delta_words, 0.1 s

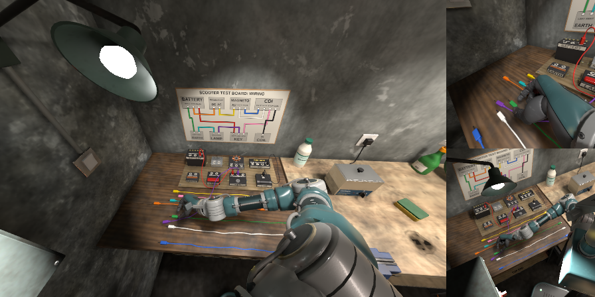R -197 662 313, -62 75 -24, -37 -2 93, 7, tips 16 31 124, 15 63 125, 7 44 74, -10 40 66, -21 39 60. Base. Camera 718, 0 66 75, 100 0 0

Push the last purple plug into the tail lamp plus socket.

R left 25 down 15 near 19 cw 9 close 1t500500500i500500500m500500500r500500499l500500500 B500500500
